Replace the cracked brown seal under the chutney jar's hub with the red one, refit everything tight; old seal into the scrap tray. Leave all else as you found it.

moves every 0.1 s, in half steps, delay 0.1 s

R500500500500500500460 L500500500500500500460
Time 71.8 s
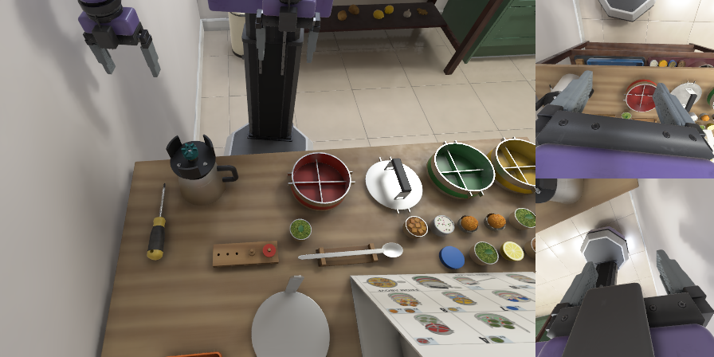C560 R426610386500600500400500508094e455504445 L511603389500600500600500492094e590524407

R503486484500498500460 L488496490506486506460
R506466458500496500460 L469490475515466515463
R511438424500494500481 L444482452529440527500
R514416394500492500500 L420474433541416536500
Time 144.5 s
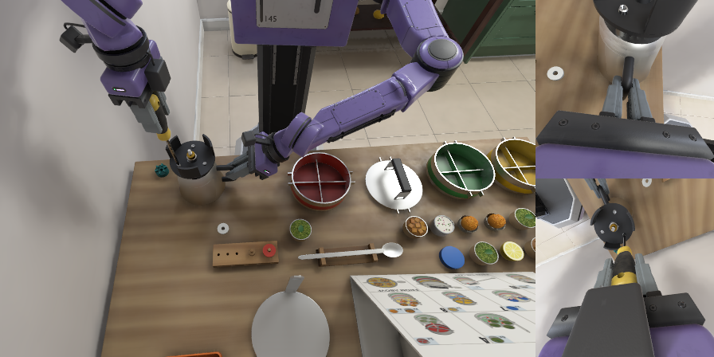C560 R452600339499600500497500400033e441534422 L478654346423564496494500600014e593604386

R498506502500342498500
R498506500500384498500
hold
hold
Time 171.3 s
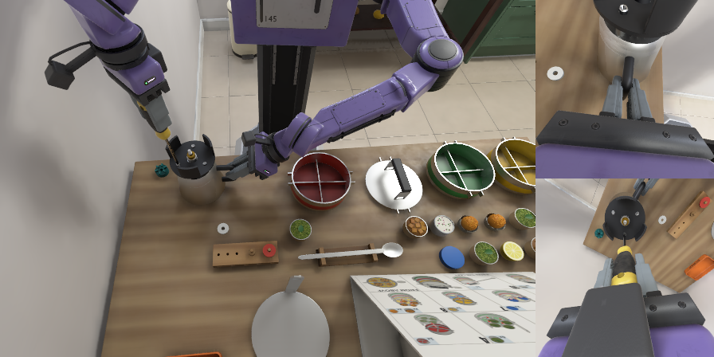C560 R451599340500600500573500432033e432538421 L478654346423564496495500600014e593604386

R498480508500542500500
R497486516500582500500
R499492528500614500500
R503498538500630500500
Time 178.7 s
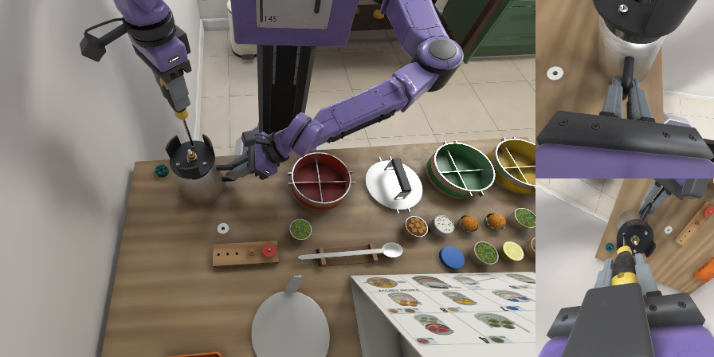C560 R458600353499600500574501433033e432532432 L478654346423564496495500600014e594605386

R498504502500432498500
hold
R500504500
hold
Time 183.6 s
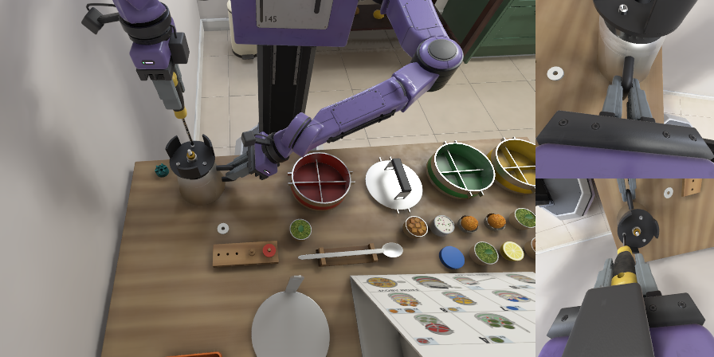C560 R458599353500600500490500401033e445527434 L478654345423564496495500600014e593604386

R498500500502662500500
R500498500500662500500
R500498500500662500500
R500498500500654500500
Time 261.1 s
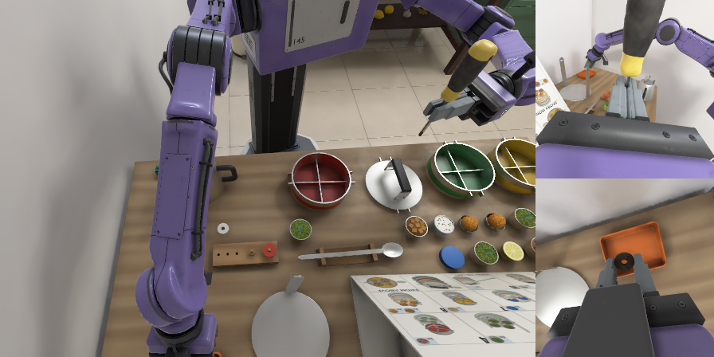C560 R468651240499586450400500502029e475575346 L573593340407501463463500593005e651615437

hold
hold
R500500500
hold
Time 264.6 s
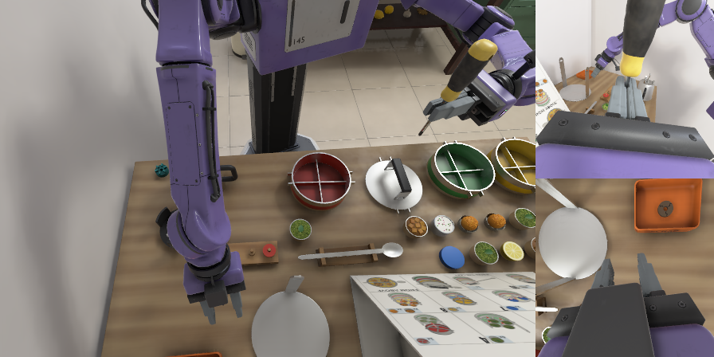C560 R484650267512588454404499473039e473552357 L573593340407501463463500593005e651615437

R593508631512456502500
R587508627510458502500
R576506607510464502500
R559506584508472502500
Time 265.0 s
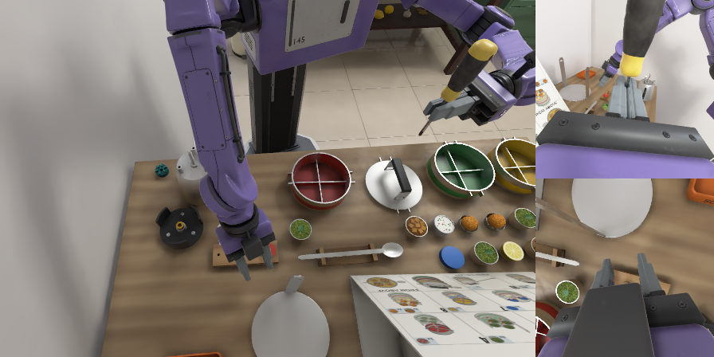C560 R498651287520590462412499452039e473542365 L573593340407501463463500593005e651615437

R536504551
hold
R506502508502496500500
hold
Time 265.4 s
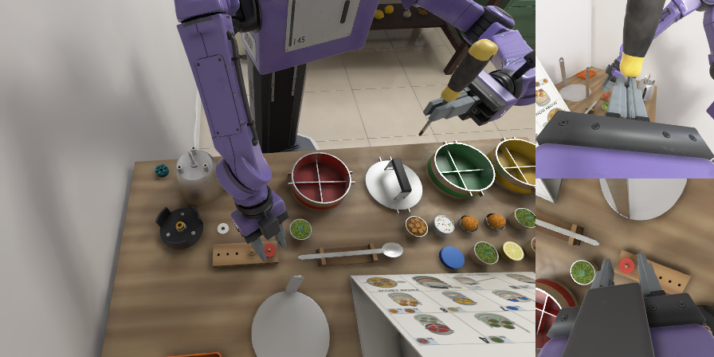C560 R504651296523591466417500444039e473539368 L573593340407501463463500593005e651615437

hold
hold
R500520502500500500497
R498542504
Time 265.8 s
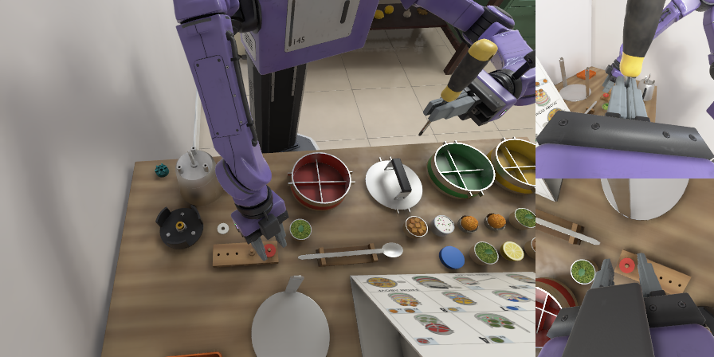C560 R504651296523591467418500443038e473539368 L573593340407501463463500593005e651615437

R498558506
R498558502
R500540502
hold
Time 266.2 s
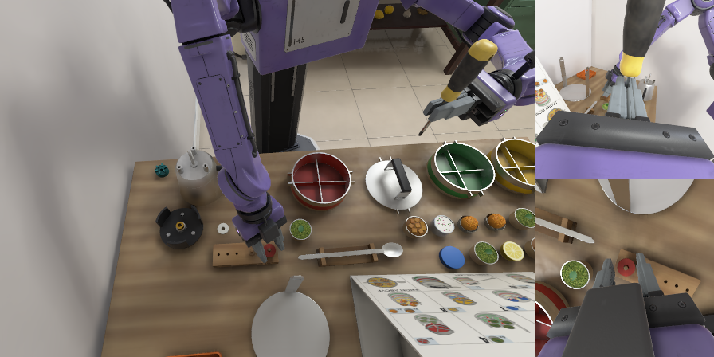C560 R504660296523592467418500443036e473543364 L573593340407501463463500593005e651615437

hold
hold
hold
hold
R498500500500500500489
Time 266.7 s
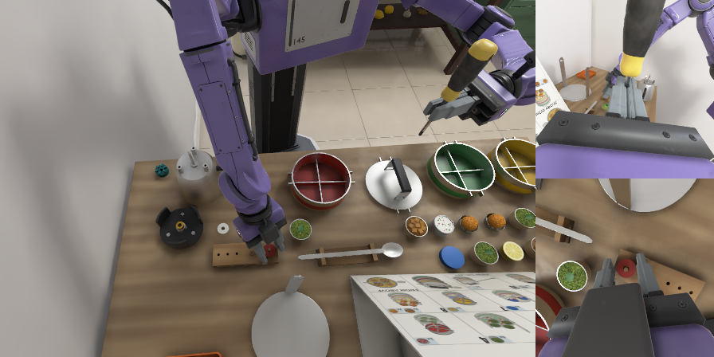C560 R504661296523591467418500443036e473545363 L573593340407501463463500593005e651615437

hold
hold
R500500500
R500484500
R500456500
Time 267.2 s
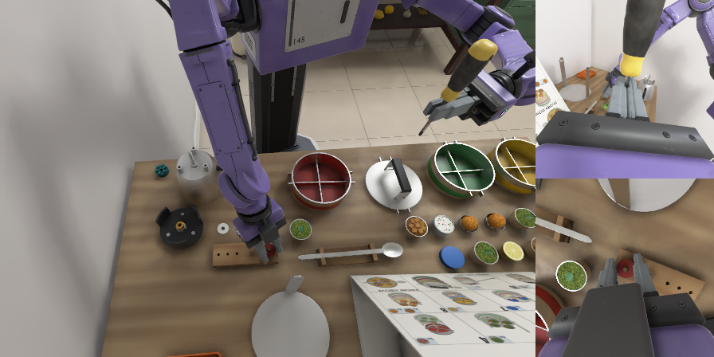C560 R504661296523591467418500443028e473545363 L573593340407501463463500593005e651615437

R502426502500502500500
R506406504502508500500
R514402511508518500500
R525402517516532503500
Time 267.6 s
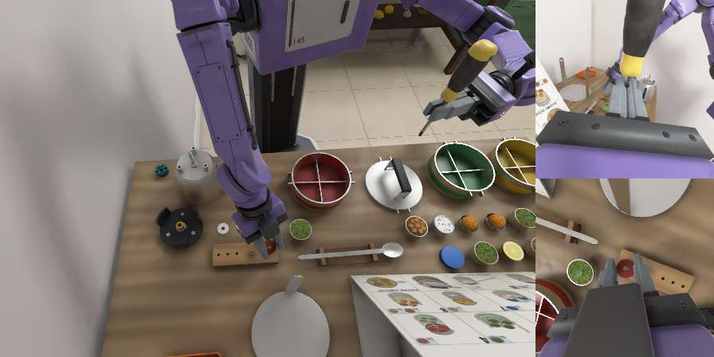C560 R504652296523591467417500444028e473539368 L573593340407501463463500593005e651615437

R537400525524548505500
R551392536532562507500
R559384542536572509500
R564380546538576509500
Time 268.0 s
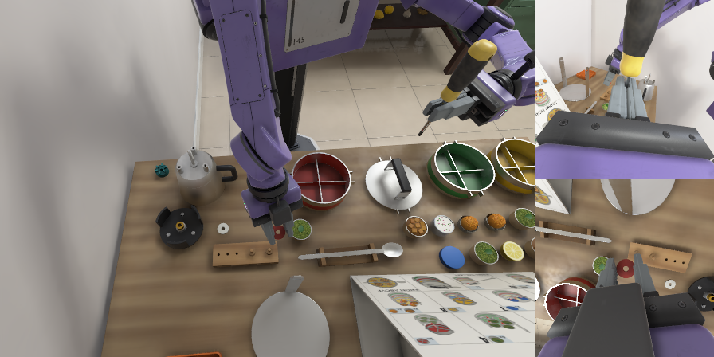C560 R509636300514595472407503464028e487532380 L573593340407501463463500593005e651615437

R559390542536570509500e565504542
R549410534530558507500e533504521
R533438523522542505500e512504504
R518466513
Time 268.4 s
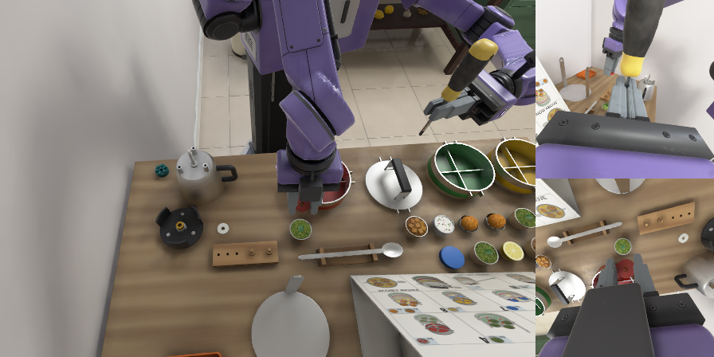C560 R518618307501599488400502503028e500532389 L573593341407501463463500593005e651615437

hold
hold
hold
hold
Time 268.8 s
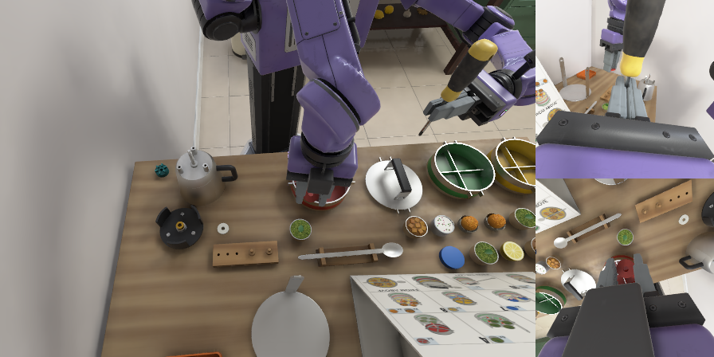C560 R521614308499600493401500513028e500532389 L573593340407501463463500593005e651615437

B499500496
B495500485
B489500467
R494498502 L496498502 B483501449
L492496504 B479501435
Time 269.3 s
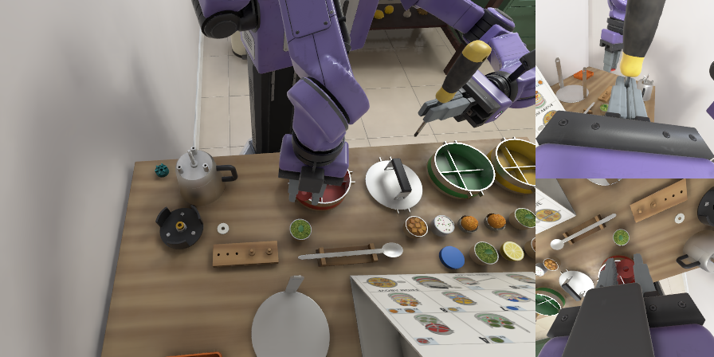C560 R515614310499600493401500516028e497532391 L569594340406501467467500594005e650615434

L490498502 B476502427
R496500502 B475502423
B475502423
B477502430
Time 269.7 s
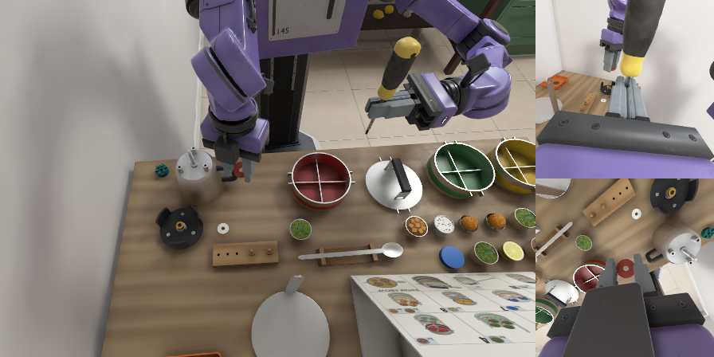C560 R484614323498600494406500535028e483532406 L543593343401501485485500599005e640615420

B481501441
L502498500 B485501456
R504500498 L504500498 B491501474
hold
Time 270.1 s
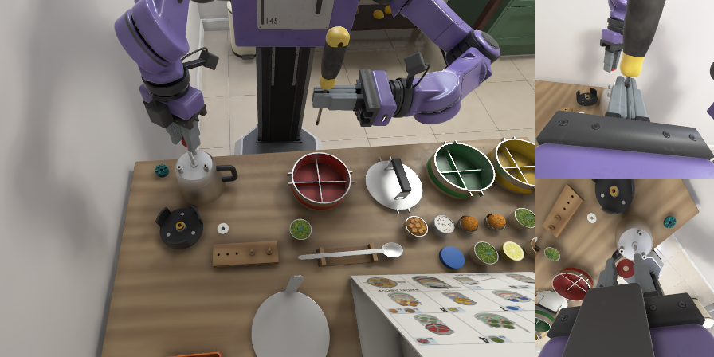C560 R459614340497600494413501550028e472532421 L520593349400501502502500600005e630615408

R506500496 L508500498
hold
R502500498
hold
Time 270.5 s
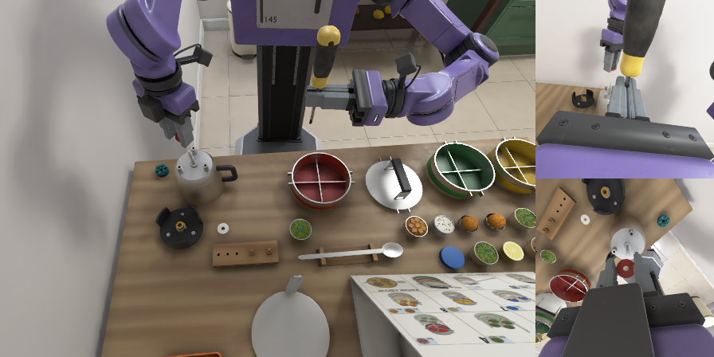C560 R458614341497600494414500552028e471532423 L519593349400501504504500600005e629615407

hold
hold
hold
R498528502 B500500500
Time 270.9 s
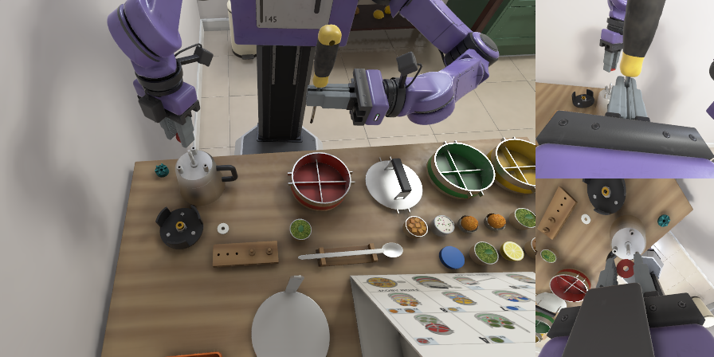C560 R458614341497600494414500551028e471532423 L519593350400501503503500600005e629615407

R494556504500502500500e483506485
R492576506e481510479
R494572504e483510479
R496550504500502500500
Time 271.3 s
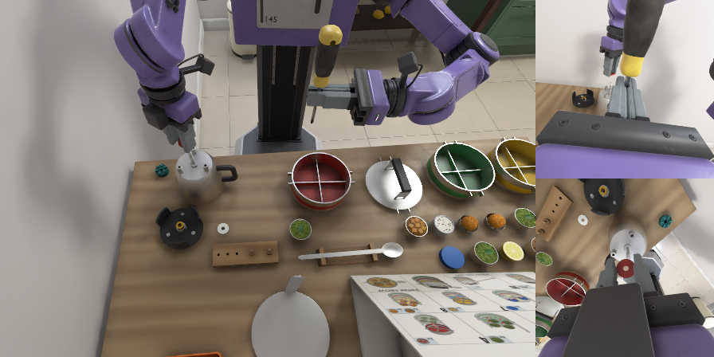C560 R457621341497600494415500552028e470533421 L519593350400501503503500600005e629615407

hold
hold
hold
hold
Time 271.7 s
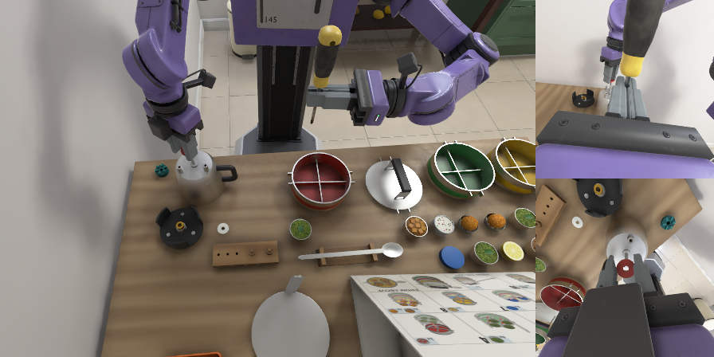C560 R457627342497600494415500553028e469534419 L519593350400501503503500600005e629615407

hold
R498504498
R498508498
R498510500
R500510500
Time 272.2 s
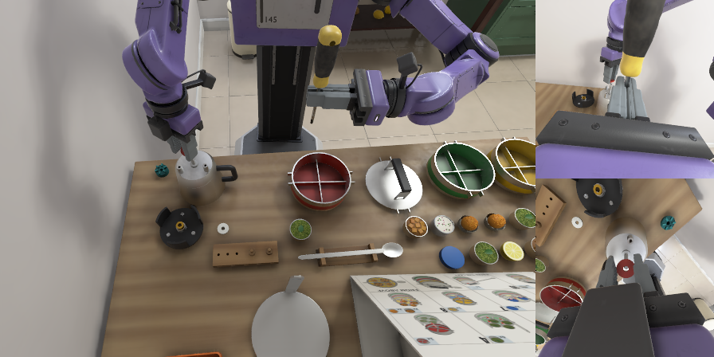C560 R457628342496600494415500553028e469534419 L519593350400501503503500600005e629615407

R502506502
R502504504
R504502506496500502500
R502500506492500506500
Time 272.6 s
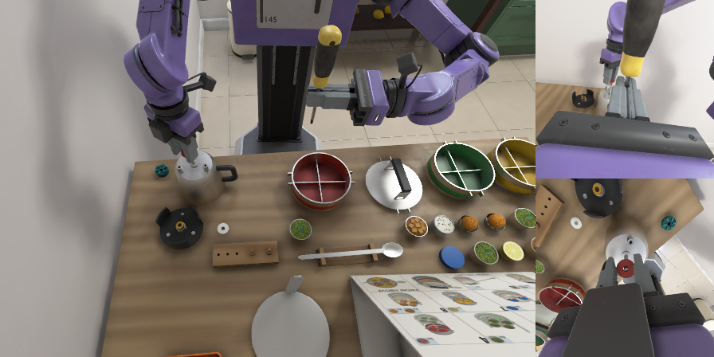C560 R457629342497600494415500553028e469535418 L519593350400501503503500600005e629615407

R502502504490500508500
R500502502488500510500e511490518
R500504500488500508500
R500506498
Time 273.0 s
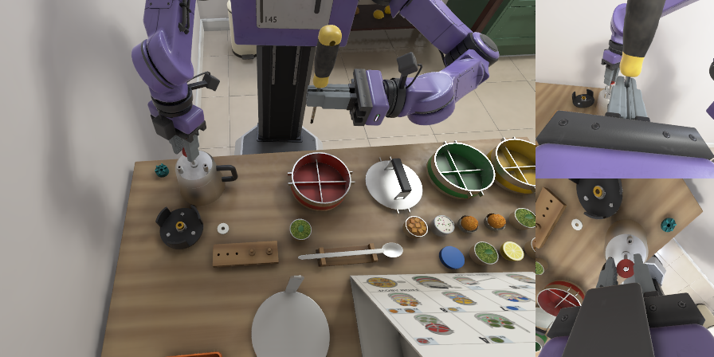C560 R457629342493599489415500553028e471534421 L519593350400501503503500600005e629615407

Re496496504
hold
hold
R498500500498500500500
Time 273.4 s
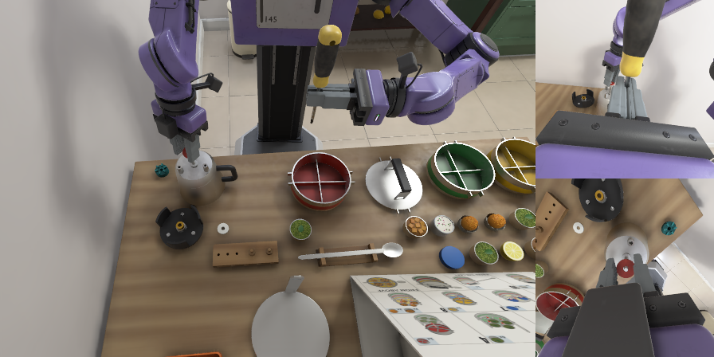C560 R457630342491599486415500553028e471533422 L519593350400501503503500600005e629615407

hold
hold
hold
R500502500
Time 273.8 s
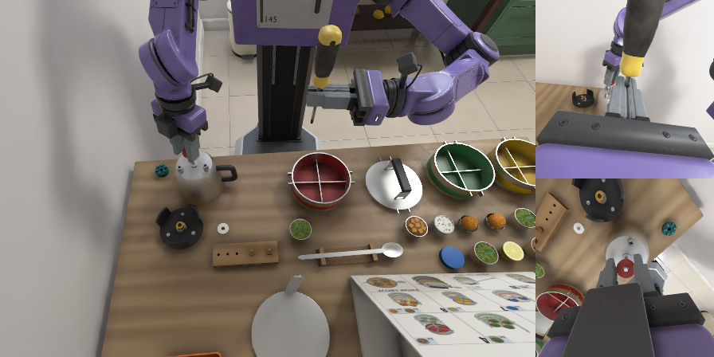C560 R457630342491598485415500553028e471533422 L519593350400501503503500600005e629615407

R500506498
R500508498
R498508498500500502500
R500508500494500506500
R500508502486500509500e513496514
